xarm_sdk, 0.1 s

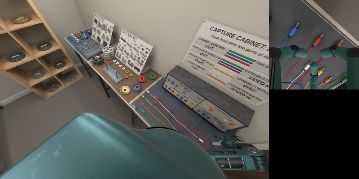R 466 -316 907, 0 0 -100, -100 -4 0, 29, tips 0 -23 136, 20 11 136, -20 11 136. Base. Camera 81 48 1614, 40 37 -84, 68 -73 0
arm.set_servo_cartesian([465.8, -315.9, 906.6, 179.9, 0.1, -87.8])
arm.set_gripper_position(168)
arm.move_thumb(0.0, -23.3, 136.1)
arm.move_index(19.7, 11.4, 136.4)
arm.move_middle(-19.6, 11.3, 136.5)
base.move(0.0, 0.0, 0.0)

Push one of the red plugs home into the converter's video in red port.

arm.set_servo_cartesian([464.4, -315.9, 879.5, 180.1, 0.0, -87.8])
arm.set_gripper_position(181)
arm.move_thumb(0.0, -24.2, 136.1)
arm.move_index(21.2, 11.5, 136.4)
arm.move_middle(-21.1, 11.4, 136.4)
